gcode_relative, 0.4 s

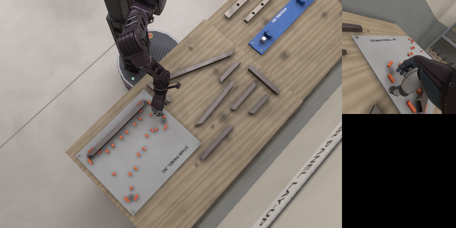R 290 -504 919, 18 -2 -98, -2 -100 2, 41, tips 13 13 105, 18 66 105, 4 66 105, -10 66 102, -23 69 92. Base. Camera 446 -860 2347, -8 23 -97, 95 32 0

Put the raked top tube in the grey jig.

G91 G1 X-0.1 Y0.3 Z0.2 A0.0 B0.0 C0.0 S40.6
M100 (base) -39.6 3.8 9.7
